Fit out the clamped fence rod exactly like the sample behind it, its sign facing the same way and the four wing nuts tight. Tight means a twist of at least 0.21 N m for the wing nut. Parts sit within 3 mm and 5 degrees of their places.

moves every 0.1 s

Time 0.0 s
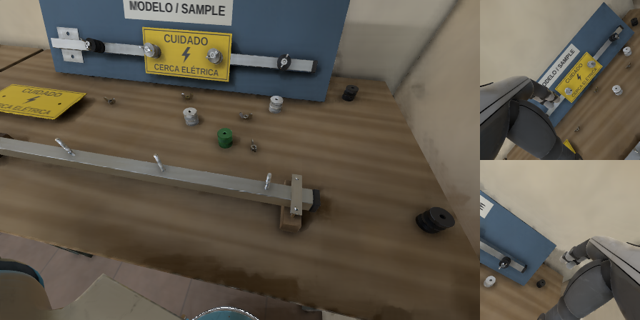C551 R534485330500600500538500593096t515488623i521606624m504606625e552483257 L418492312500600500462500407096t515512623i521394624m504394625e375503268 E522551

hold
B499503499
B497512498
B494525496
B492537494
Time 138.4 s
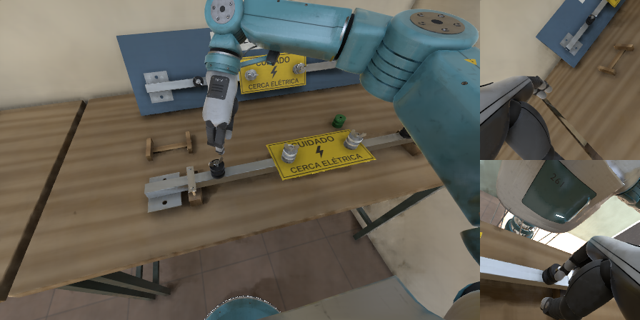C551 R490574324500600500472500404015t515525624i515567626m507544574e557529320 L396550292500600500498500400096t515533610i521374610m504374612e365532209 E486551

R491491477500497500500t500509501i500494500e497492499
R490497473500496500500t500502501i500497500e496493499
R492503478500496500500
R495508487500497500500t500503499i501494499
R498513495500498500500t500502500i500499500
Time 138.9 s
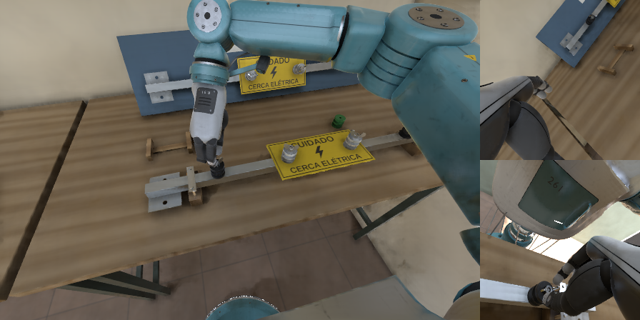C551 R486575314500600500478500402006t515531625i516560625m507544574e555528320 L396550292500600499498499400096t515533610i521374610m504374612e365532209 E486551

R500511500500506500500t500502500
R500506500499520500500
R500502500500530500500e528497499
R501500500500533500500i500501500
R500499500500533501500
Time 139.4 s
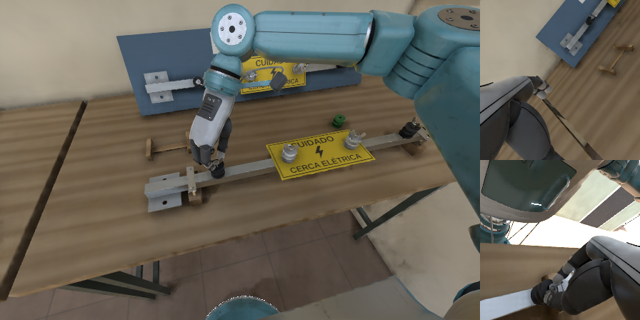C551 R486577314501600500440501420007t514531625i516562626m507544574e564528319 L396550292500600500498500400096t515533610i521374610m504374612e365532209 E486551

R500500501500533501500e527491495
R500500501500533500500
R500500501500533500500t502501499e523483492
R500500501500533501500i499500499
R500500501500533501500t503501499
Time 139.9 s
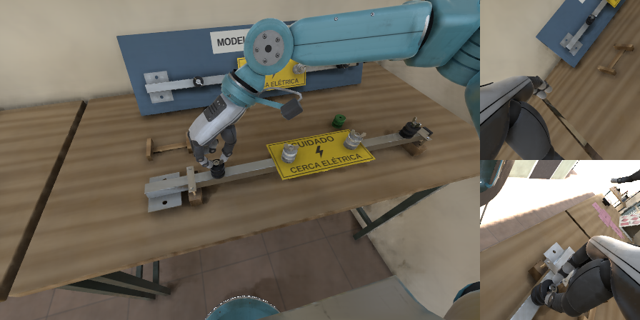C551 R486577313500600500406500467007t512531624i516563625m507544574e577521316 L396550292500600500498500400096t515533610i521374610m504374612e365532209 E486551

R499499501500532501500t504501499e509473489
R499499502500529500500
R500499502500527500500t504507499i500495499m500500499
R500499502500526500500t505512497i501490497m500500497e495470489
R500499502500526500500t505515496i501487496
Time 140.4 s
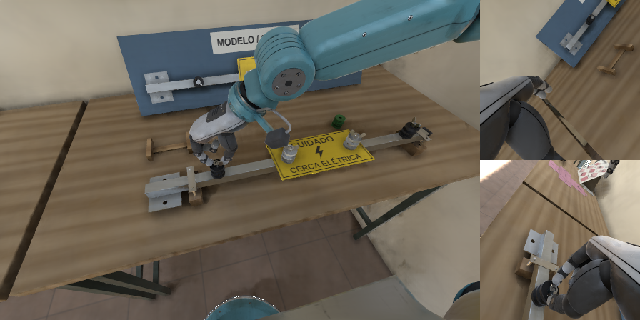C551 R486578313500600499401500516006t509531623i517561625m507544572e579508311 L396550292500600499498499400096t515533610i521374610m504374612e365532209 E486551

R500499502501526500500i501488496m500500497
R501499503501527499500t508514497m500500497
R501499503501527499500m500500497
R501499504501522500500
Rt510509498i500492497m500500497
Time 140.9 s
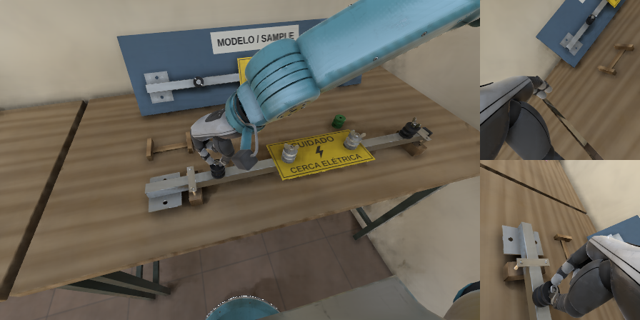C551 R486578313499600499415500553002t505535622i518559624m507544568e574501309 L396550292500600500498500400096t515533610i521374610m504374612e366532209 E486551

Rt510508499i499494498m500500497
Rt511506500i499496499m500500497
Rt510505500m500500497
R501499504501501499500t511504500i499497499
R502499503500495499500t510498501i499503500m500500501
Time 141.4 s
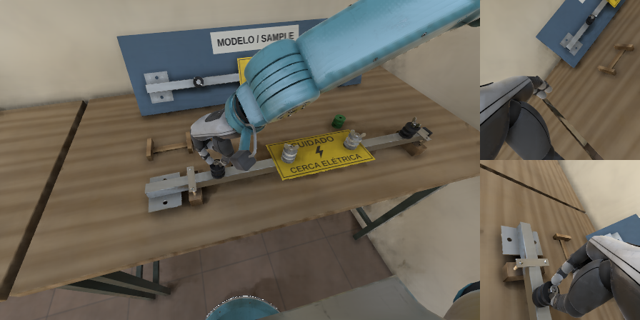C551 R486578313499600500414500552003t505533623i518560625m507544564e574501309 L396550292500600500498500400096t515533610i521374610m504374612e366532209 E486551

R503496504500489499500t509486502i498516501m500500506
R507485506501491499500t507478502i497523501m500500509e512491491
R515474510501498500500t507476501i497523500m500499508
R534473519501508500500t504485500i497517499m499500505
R552480524500515500500t502494499i499505499
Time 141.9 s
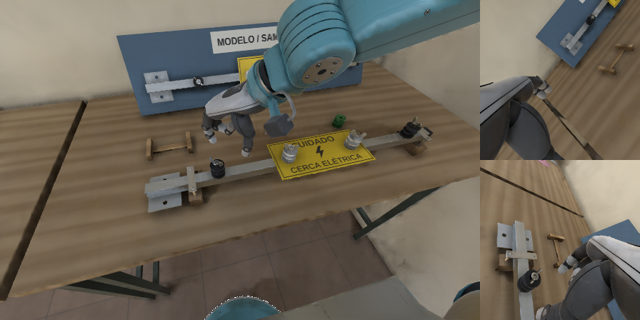C551 R496568318499600500413499549040t515509625i515586625m506543574e584498303 L396550292500600500498500400096t515533610i521374610m504374612e366532208 E486551

R561486527500517499500e557519478
R563489528500517499500i501498501e555530478
R563491528500516499500e550534476
R564491528500516499500e544530472
R564491527500516498500i500499500e538531472
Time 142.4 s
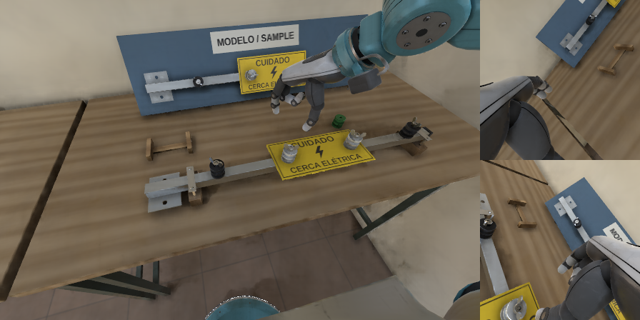C551 R528562332498600500431499573040t515509624i515585626m506544574e612512290 L396550292500600500498500400096t515533610i521374610m504374612e365532208 E486551

R565490524500517498500e532531472
R567491514500517499500
R568490502500517499500
R568490489500516498500
R567491482500515498500
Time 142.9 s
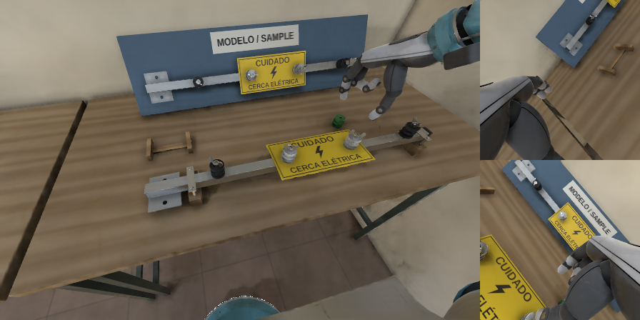C551 R563557334499600501455499589040t515509624i515584626m506544574e628531272 L396550292500600500498500400096t515533610i521374610m504374612e365532208 E486551

R566491478499515499500
R566491477499515499500
R567491477499516498500e505528465
R566491478499516498500e503519466
R561491479499514498500e501514472
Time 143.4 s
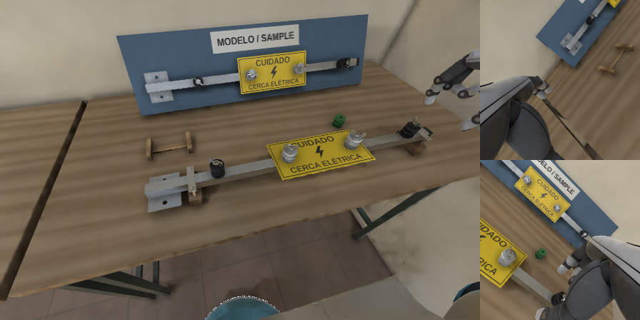C551 R597553322499600501481499598040t515509624i515584626m506544574e632549252 L396550292500600500498500400096t515533610i521374610m504374612e365532209 E486551

R554492481499512499500e499511480
R541494486499509499500e500505484
R527496491499506499500
R514498495499503498500
hold
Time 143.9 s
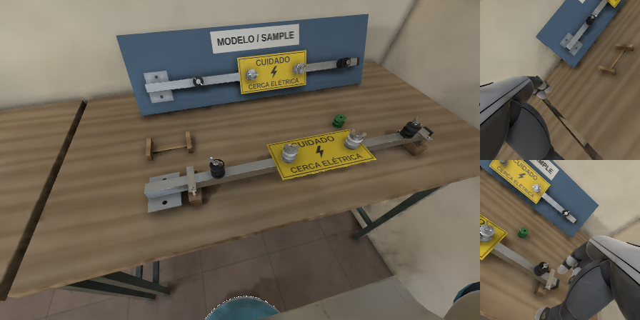C551 R612550317500600500493500600040t515509624i515584626m506544574e632552244 L396550292500600500498500400096t515533610i521374610m504374612e365532208 E486551

hold
hold
hold
hold
hold
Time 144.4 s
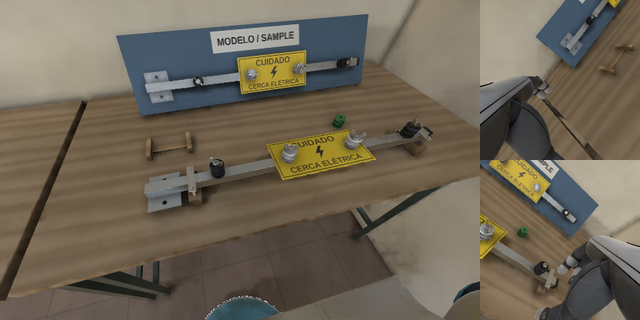C551 R612550317500600500493500600040t515509624i515584626m506544574e632552245 L396550292500600500498500400096t515533610i521374610m504374612e365532209 E486551

hold
hold
hold
hold
hold
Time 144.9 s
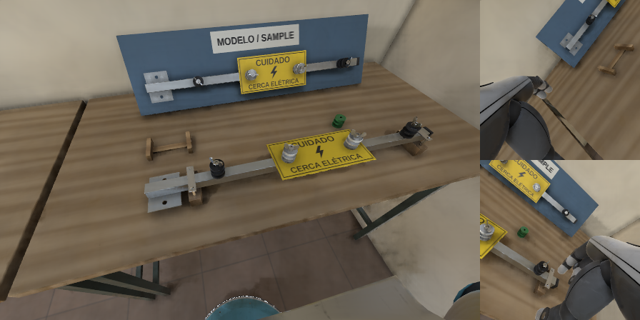C551 R612550317500600500493500600040t515509624i515584626m506544574e632552245 L396550292500600500498500400096t515533610i521374610m504374612e365532209 E486551

done
